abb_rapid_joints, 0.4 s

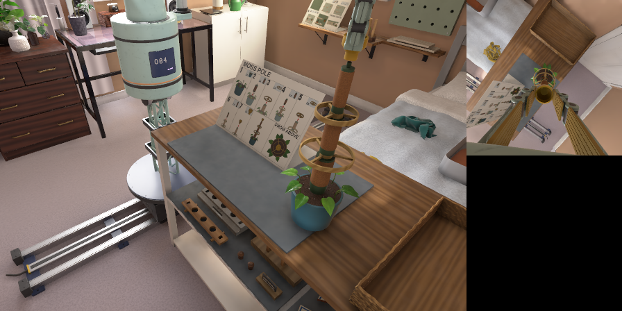R joints 1 53 47 0 80 149, 1047 -15 542, 0 0 -100, 50 -86 0, 47. Torso joints 317. Camera 1377 -596 698, -62 51 -60, 62 78 2
MoveAbsJ [0.9,53.3,46.7,0.0,80.3,149.0], vmax, fine, tool0;
g_MoveTo 46.7;
Set_torso [317.0];

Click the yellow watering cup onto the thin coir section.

MoveAbsJ [0.9,53.5,47.6,0.0,79.2,149.0], vmax, fine, tool0;
g_MoveTo 35.5;
